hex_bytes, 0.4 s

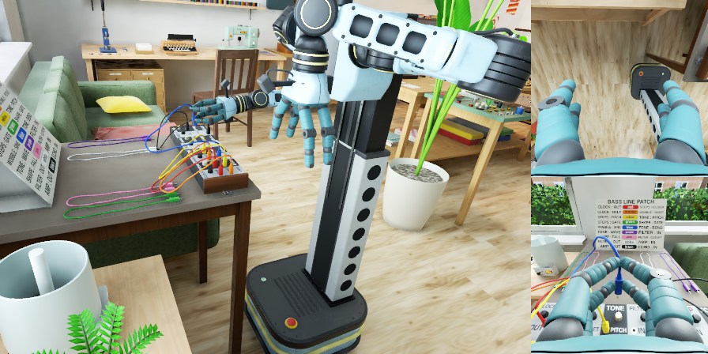R -197 352 1094, -88 16 -45, -45 -1 89, 0, tips 19 -6 132, 19 8 132, -19 10 131, -19 -12 130. L 81 234 597, 0 100 0, -43 0 90, 112, tips 19 66 131, 19 -66 131, -19 -66 131, -19 66 131. Base. Camera 525, 4 46 89, 100 -8 0

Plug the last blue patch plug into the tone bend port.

5816FD6107FC8F580AFFF8008008008008008008008008008008008007F98057FC7FF807800000800800800800800800800800800800800800800800800
